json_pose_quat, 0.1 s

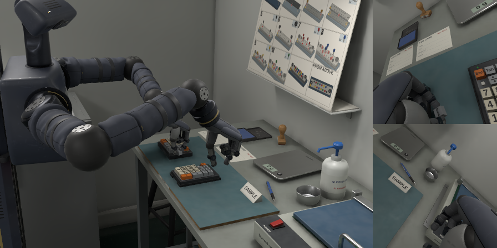R 506 -344 223, -8 -2 -100, 97 21 -8, 11, tips 15 28 124, 15 66 126, 6 43 74, -10 41 66, -21 39 60. L 487 83 67, -6 -4 -100, -88 -47 8, 5, tips 15 -33 125, 15 -61 125, 6 -44 73, -10 -40 65, -21 -39 58. Base. Camera 143 -1485 793, 21 91 -36, 97 -23 1
{"right": {"position": [0.506, -0.344, 0.223], "rotation": [0.024, -0.626, -0.779, 0.031], "gripper": 0.011, "thumb": [0.015, 0.028, 0.124], "index": [0.015, 0.066, 0.126], "middle": [0.006, 0.043, 0.074], "ring": [-0.010, 0.041, 0.066], "little": [-0.021, 0.039, 0.060]}, "left": {"position": [0.487, 0.083, 0.067], "rotation": [0.036, 0.858, -0.513, -0.016], "gripper": 0.005, "thumb": [0.015, -0.033, 0.125], "index": [0.015, -0.061, 0.125], "middle": [0.006, -0.044, 0.073], "ring": [-0.010, -0.040, 0.065], "little": [-0.021, -0.039, 0.058]}, "base": [0.000, 0.000, 0.000]}

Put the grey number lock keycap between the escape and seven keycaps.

{"right": {"thumb": [0.015, 0.029, 0.124], "index": [0.015, 0.065, 0.125], "middle": [0.006, 0.043, 0.075], "ring": [-0.011, 0.041, 0.066], "little": [-0.021, 0.038, 0.059]}, "left": {"position": [0.502, 0.062, 0.067], "rotation": [0.038, 0.935, -0.352, -0.010], "gripper": 0.001, "thumb": [0.015, -0.036, 0.124], "index": [0.015, -0.060, 0.125]}}
